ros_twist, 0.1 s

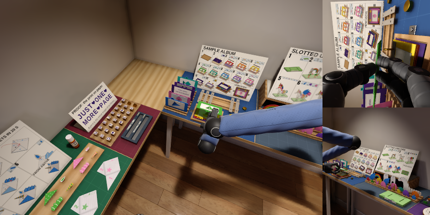R 727 -248 885, 93 -29 -24, -22 9 -97, 0, tips 0 -10 176, 15 9 177, -15 9 177. Base. Camera 134 0 1587, 66 6 -75, 9 -100 0

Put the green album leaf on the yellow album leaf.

twist: {linear: {x: 0.017, y: -0.005, z: -0.031}, angular: {x: -0.04, y: 0.00, z: 0.00}}
gripper: {position: 0.000}
thumb: {thumb_x: 0.000, thumb_y: 0.000, thumb_z: 0.000}
index: {index_x: 0.000, index_y: 0.000, index_z: 0.000}
middle: {middle_x: 0.000, middle_y: 0.000, middle_z: 0.000}
cmd_vel: {linear: {x: 0.000, y: 0.000}, angular: {z: 0.00}}
